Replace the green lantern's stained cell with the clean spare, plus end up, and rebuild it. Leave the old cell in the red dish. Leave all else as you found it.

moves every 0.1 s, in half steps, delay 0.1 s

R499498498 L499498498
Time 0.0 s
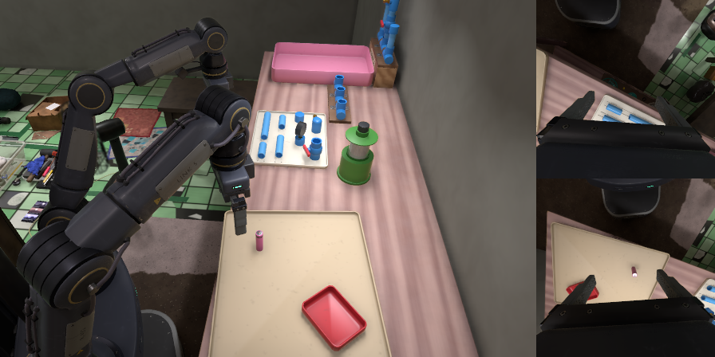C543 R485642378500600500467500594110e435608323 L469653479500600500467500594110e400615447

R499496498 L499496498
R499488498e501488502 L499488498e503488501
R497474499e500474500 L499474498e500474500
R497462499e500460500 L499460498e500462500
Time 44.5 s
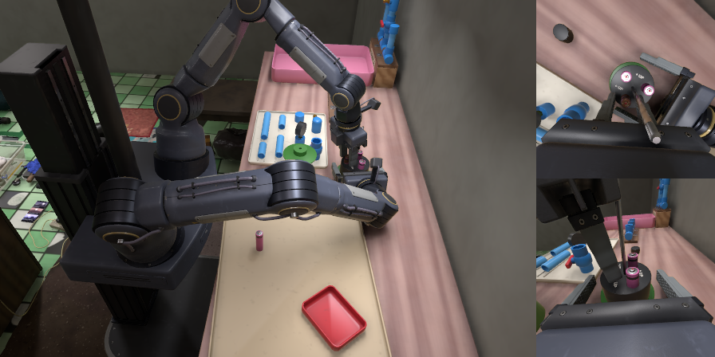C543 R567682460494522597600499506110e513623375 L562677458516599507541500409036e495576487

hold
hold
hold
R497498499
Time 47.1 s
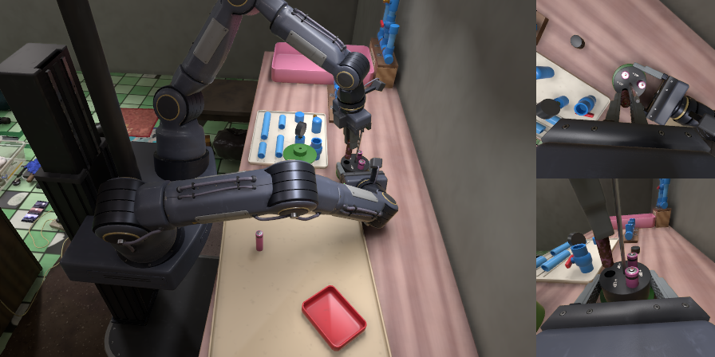C543 R567683461494522597600499506081e513623375 L562663458516599507541500409016e489573488

R499498498500500500529
hold
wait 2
R498498501
hold
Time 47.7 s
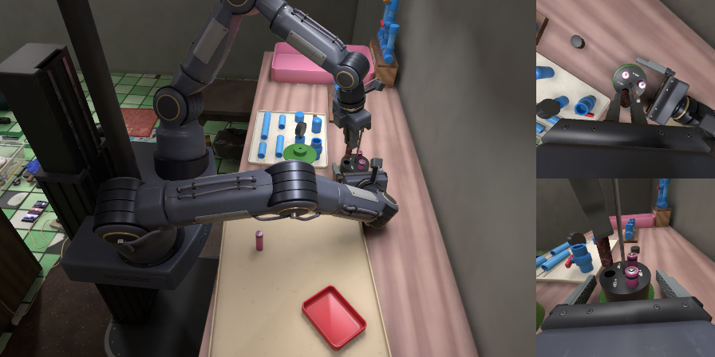C543 R567683460494522597600500506110e513623375 L562663458516599507541500409016e489572488

hold
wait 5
R498498494
R499498484
R498496468 L496496498
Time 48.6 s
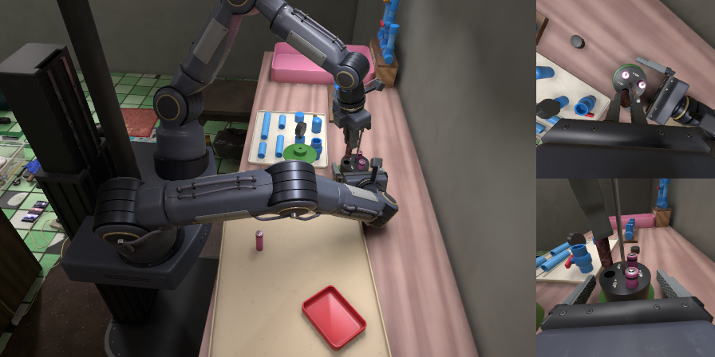C543 R567683460494522597600500506110e513623375 L562663458516599507541500409016e489572488

R501488450 L490492495
R499478432 L483486485
R491474423498502501500 L479482471
R479470420 L484490453
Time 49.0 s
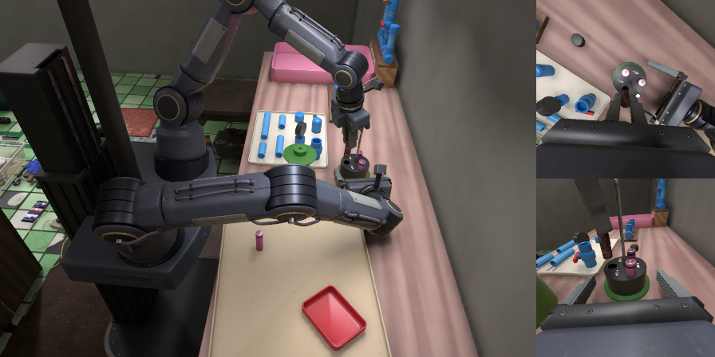C543 R568681451494522597600499506110e512621369 L560662457516599507541500409016e488572488

R465468420497504499500 L496494431
R449466421494504499500 L511500417
R434464424493506500500 L521502408
R426464429493508500500 L523506418
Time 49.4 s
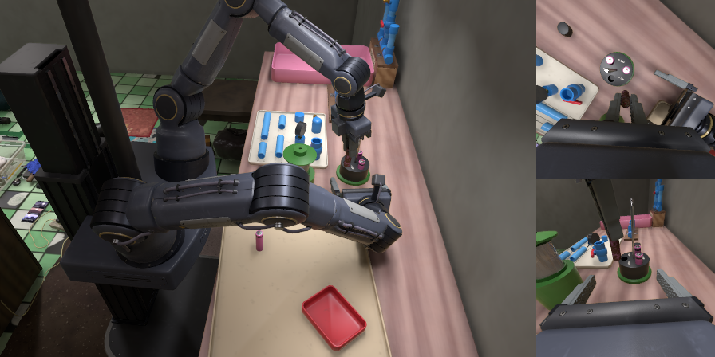C543 R561674434497525597600500503110e506609358 L560660444516599507541500409016e490573481

R420466435493508500500 L517504439
R414466444491508501500 L510502465
R408466462491508501500 L505500485
R407466482491508501500e424426490
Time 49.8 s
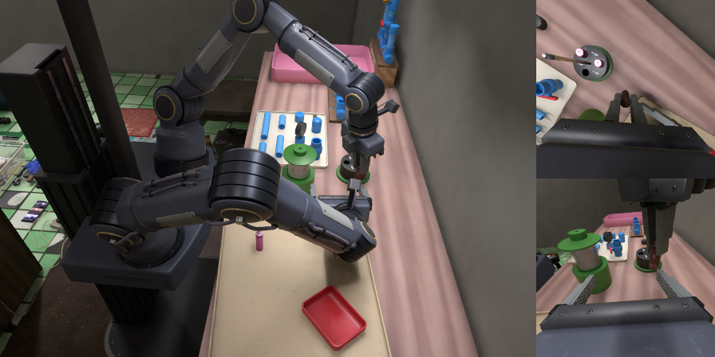C543 R545667421503530595600500497110e492592347 L564662431515599507541500409016e496577472

R411470510491508501500
R422476527491508501500
R443486530
R465492523497502499500
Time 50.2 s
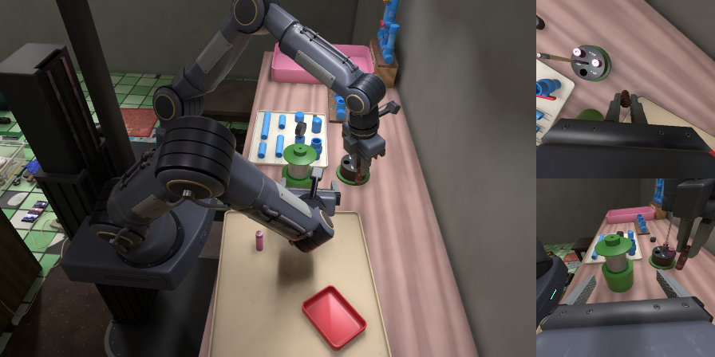C543 R527662421509536593599500490110e477579346 L564662430516599507541500409016e496578472

R484496513
hold
hold
hold
